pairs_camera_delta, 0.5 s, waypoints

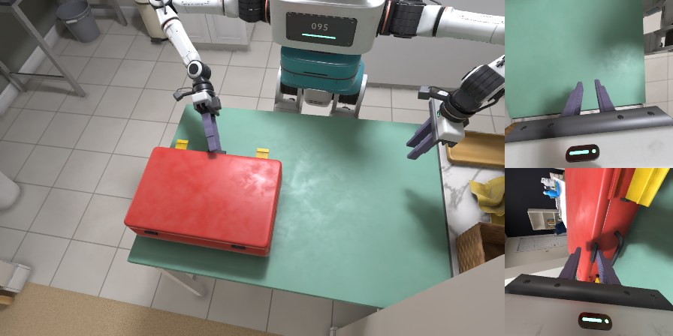R -117 -63 1001, 22 97 -11, 17 8 98, 39. L 445 -52 877, -11 47 88, 18 -86 48, 30. Base. Camera 932, -9 -50 -86

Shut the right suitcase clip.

R: position x=+1 y=+4 z=+7 grip=-1 | L: position x=+0 y=+0 z=+0 | base forward=+0 left=+0 turn_left=+0.0
